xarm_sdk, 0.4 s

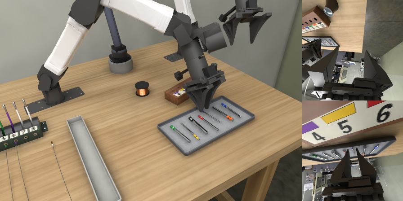R 430 52 871, 57 1 -82, -2 100 0, 21. L 328 332 978, 50 -25 -83, 40 91 -4, 75. Camera 832 -387 1309, -69 44 -57, 56 82 -5
right.set_servo_cartesian([430.0, 52.0, 871.2, 180.0, 34.7, -179.1])
right.set_gripper_position(238)
left.set_servo_cartesian([328.5, 332.3, 978.3, -177.3, 34.0, 157.8])
left.set_gripper_position(850)

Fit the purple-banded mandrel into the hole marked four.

right.set_servo_cartesian([428.8, 50.8, 867.5, 180.2, 34.8, -179.0])
right.set_gripper_position(237)
left.set_servo_cartesian([328.5, 332.4, 978.3, -177.3, 34.0, 157.8])
